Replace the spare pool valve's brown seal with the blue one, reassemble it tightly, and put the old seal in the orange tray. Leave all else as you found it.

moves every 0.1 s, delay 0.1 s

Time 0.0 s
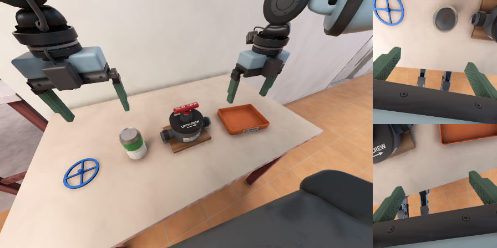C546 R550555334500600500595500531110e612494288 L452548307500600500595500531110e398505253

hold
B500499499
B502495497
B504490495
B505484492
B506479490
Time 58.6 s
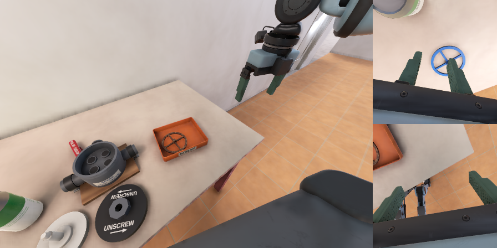C546 R557555336500600500595500531110e617496287 L360582248501600500487500401044e368543173

L462524476
L471530481e506509488
L482532488
L490527494
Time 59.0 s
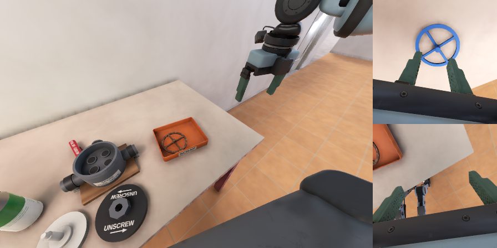C546 R557555336500600500595500531110e617496287 L346593238501600500487500401044e371546166

L496519497
L499509500
hold
hold
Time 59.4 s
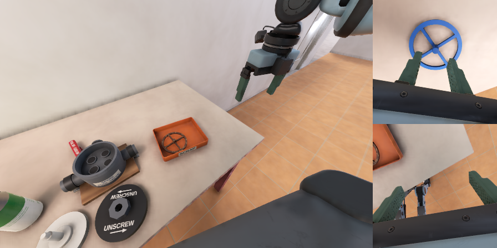C546 R557555336500600500595500531110e616496287 L344600237500600500487500401044e372547164

L501505500500499500492
L501512499
L500521499500498500500
L500526499500498500500
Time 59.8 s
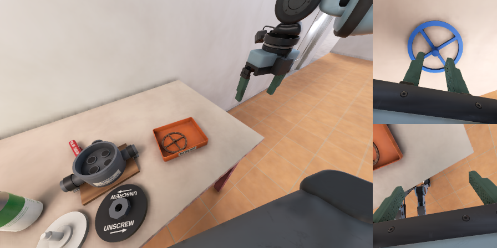C546 R557555336500600500595500531110e616496287 L344604237500600500488500401036e372547164

L500522499
L500513500
L500507500
L500502500500499500500
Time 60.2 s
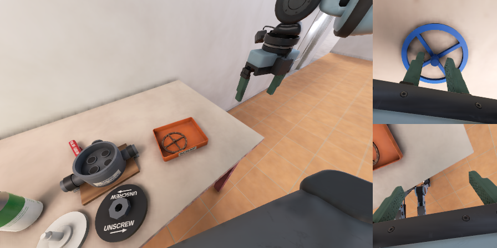C546 R557555336500600500595500531110e616496287 L344612236500600500489500401036e371547165

hold
hold
L499501500500500500464
L499502500
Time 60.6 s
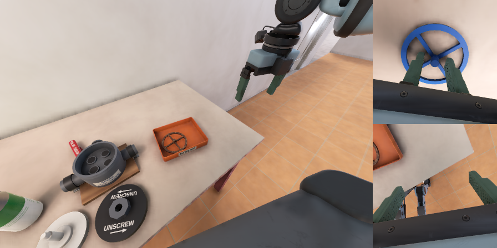C546 R557555336500600500595500531110e616496287 L344613236500600500490500400032e371547165

hold
hold
hold
L500494500
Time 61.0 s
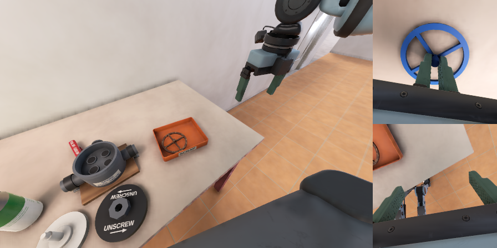C546 R557555336500600500595500531110e616496287 L344613236500600500490500400013e371546165

L500486500
L500473500e502503497
L502462501e501503498
L507455506500501500500
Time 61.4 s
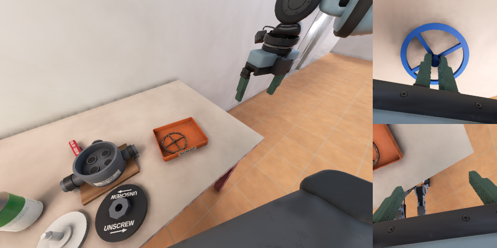C546 R557555336500600500595500531110e616496287 L344604236500600500490500400013e372547164

L514454511
L521458517500501500500
L528464521
L533472525
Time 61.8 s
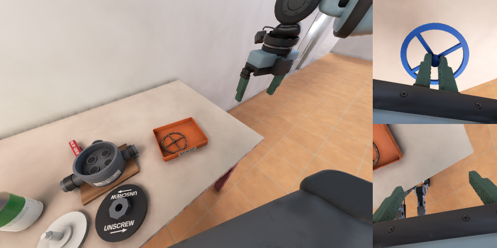C546 R557555336500600500595500531110e616496287 L351585242500600500489500401013e370545167

L536479528
L538484530500501499500
L540488531
L540492531
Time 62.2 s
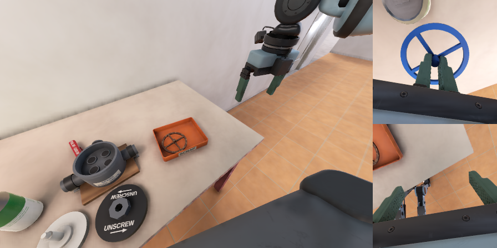C546 R557555336500600500595500531110e616496287 L367576255500600500488500401013e367540177

L540495530
L540497531500501500500e498483536
L541498532e500482539
L541499532e502484540
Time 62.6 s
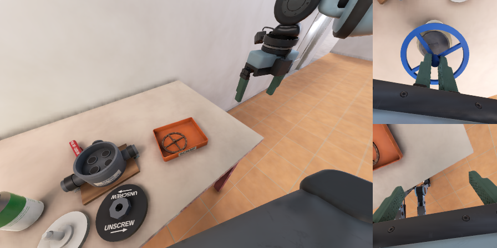C546 R557555337500600500595500531110e616496287 L385575269500600500487500401013e365535193

L541500531e505485542
L541499531
L540500531
L540500531500501499500
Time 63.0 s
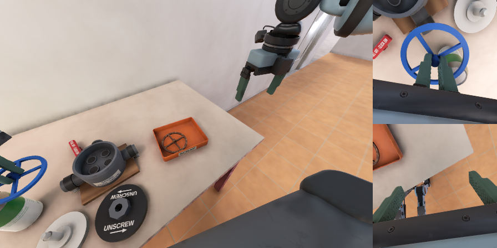C546 R557555336500600500595500531110e616496287 L403574282499600500487500401013e367527212

L540501531
L540504531e519491543
L539509530e521492541
L532518525501501500500e518500534
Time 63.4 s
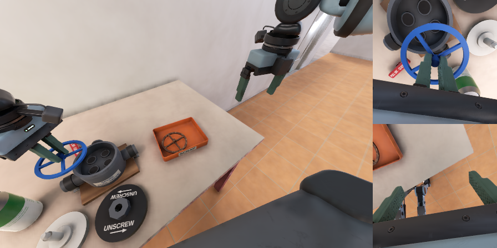C546 R557555336500600500595500531110e616496287 L421575296500600500486500401013e374523231

L523525518
L511523509
L503516503
L500508500
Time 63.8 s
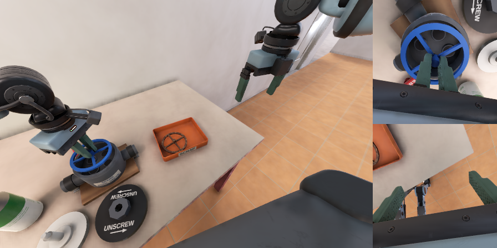C546 R557555336500600500595500531110e616496287 L430585303500600500486500401013e380525243

L500503499
hold
hold
L500502500
L500505500
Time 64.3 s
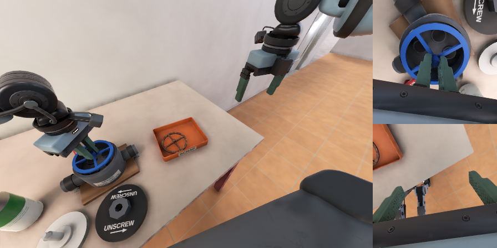C546 R557555336500600500595500531110e616496287 L430586303500600500485500401013e380526243

L500508500
L500509500
L500510500
L500510500
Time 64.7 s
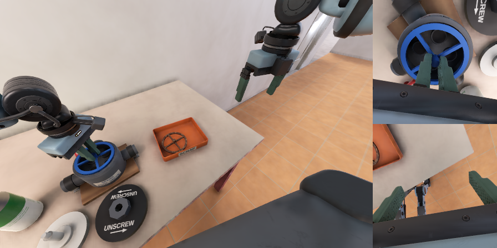C546 R557555336500600500595500531110e616496287 L430589303500600500485501401013e380528243

L500508500
hold
hold
hold
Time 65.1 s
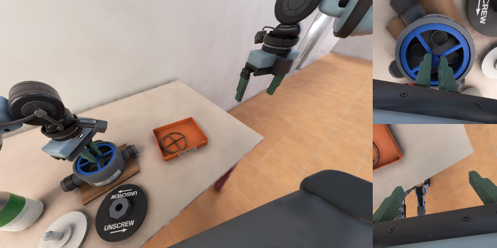C546 R557555336500600500595500531110e616496287 L430591303500600501486501401013e380528244

L500506500
L500510500
L500514500
L500515500
L500515500
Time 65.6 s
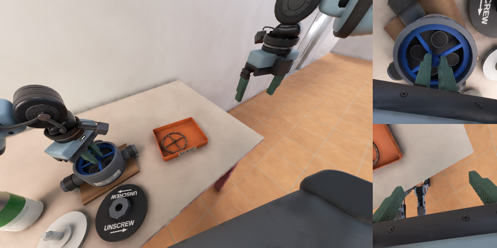C546 R557555336500600500595500531110e616496287 L430594303500600501486501401013e380530244

L500515500
L500515500
L500518500
hold
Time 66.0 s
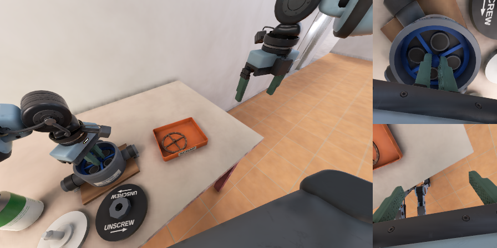C546 R557555337500600500595500531110e616496287 L430597303500600501486501401013e380531245

hold
L499513499
L499508499
L500504500
L500501500
